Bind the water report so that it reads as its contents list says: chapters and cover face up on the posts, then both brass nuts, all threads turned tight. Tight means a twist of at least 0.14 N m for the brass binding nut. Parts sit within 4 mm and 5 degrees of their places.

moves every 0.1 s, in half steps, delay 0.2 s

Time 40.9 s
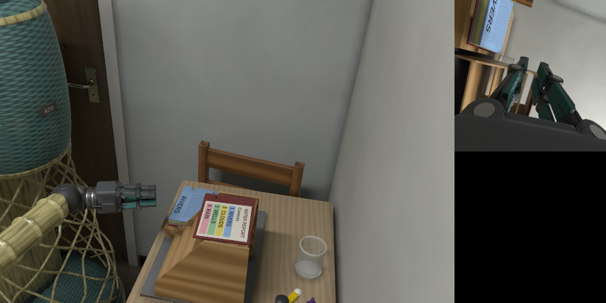C533 R453697487598502519502400500019e356665367

R552472408500482498500e433424465
R552476408500484500500e443436475
R554476410500484500500e450450482
R554476412500484500500
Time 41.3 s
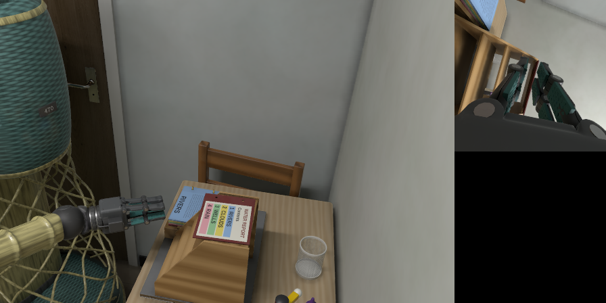C533 R466690464594500534500400500019e341647358

R552476412500486500500
R549480417500488500500
R538484437500490500500
R526488459500492500500
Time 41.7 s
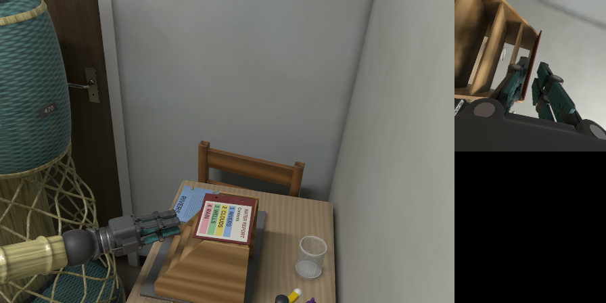C533 R477686446590500544500400500019e334640356

R513494480
hold
hold
hold
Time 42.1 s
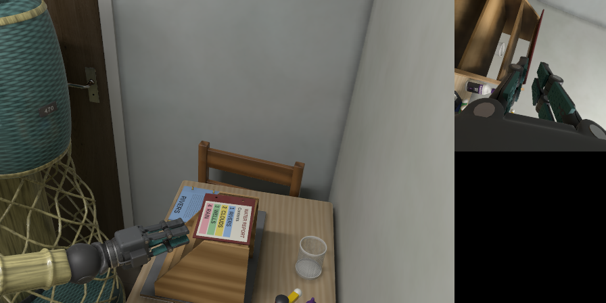C533 R479685442588500547500400500019e333638356

hold
hold
R501498504
hold
hold
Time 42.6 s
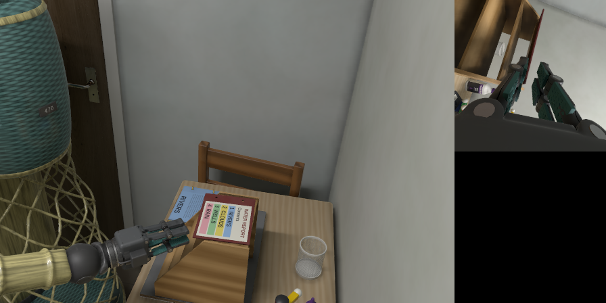C533 R479685442589500546500400500019e333638356

hold
R516502510
R531502517e531514505
R538502520e537514506
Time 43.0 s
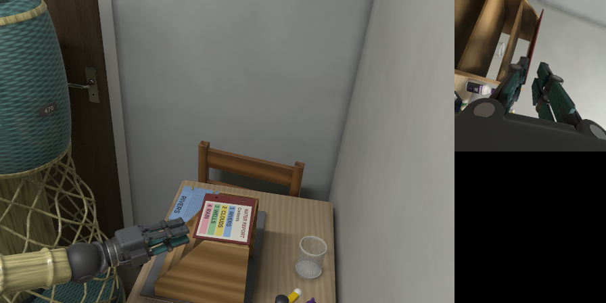C533 R481685443588499547499400500019e335639356

R536502520e537512506
R532500519
R527500514
R515500508
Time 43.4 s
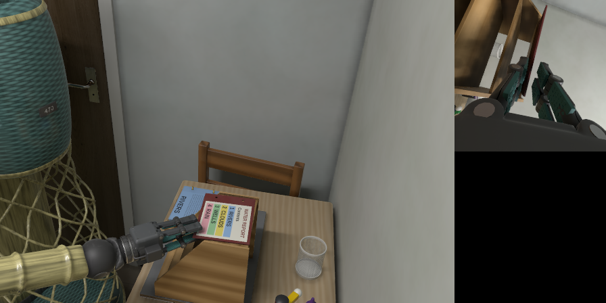C533 R489685447588500547500400500019e343642357

hold
hold
R498498500500500500481
R500500502
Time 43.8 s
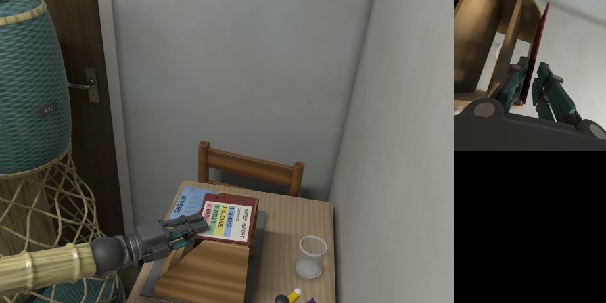C533 R490685448589500546500400500019e346642357

hold
hold
hold
hold
hold
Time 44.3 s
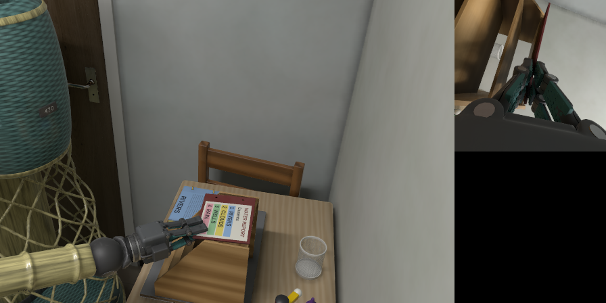C533 R490686448589500547501400499007e346642357

hold
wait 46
R497474507
R488458516497500496500
R473452543495500495500
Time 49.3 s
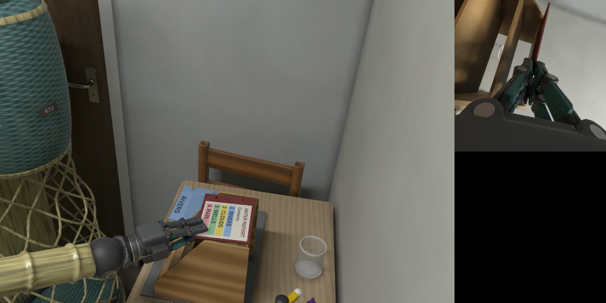C533 R490685448588502547503400499007e345641357

R455462568
R444480592495498497500
R443492609494496499500
R451498618e546502509
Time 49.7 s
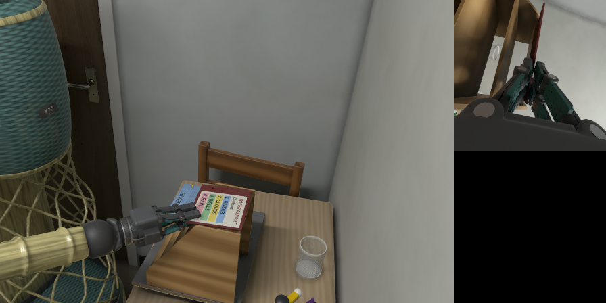C533 R482679456591501542501400502007e346636356

R458504623494490501500e555510513
R462510626494490501500e566516519
R466514623494494501500e571524523
R469520621494494499500
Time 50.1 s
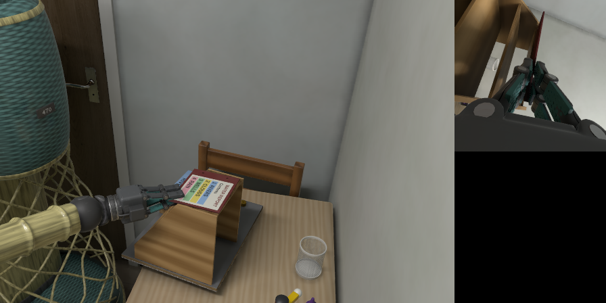C533 R472680476591503541501400505006e358636359

R473526616494492499500
R479538607494492499500
R485560590492496503500
R504588560491494508500
